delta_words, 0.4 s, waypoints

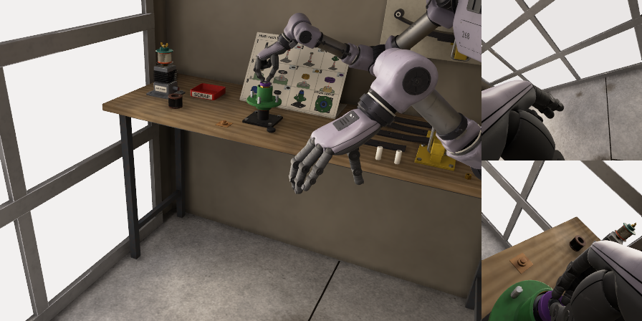R 112 477 1654, 0 100 0, -98 0 19, 5, tips 16 39 122, 21 58 124, 5 59 124, -12 41 59, -27 38 55. L 171 390 726, 0 100 0, 99 0 11, 96, tips 15 12 123, 26 -105 124, 5 -106 125, -16 -106 122, -40 -102 103. Base. Camera 644, 2 44 90, 100 -4 0

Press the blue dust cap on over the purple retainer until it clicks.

R up 6 near 1 ccw 1 open 16t500489503i500507501m500507502r500499507l500500505 L right 0 B500500500
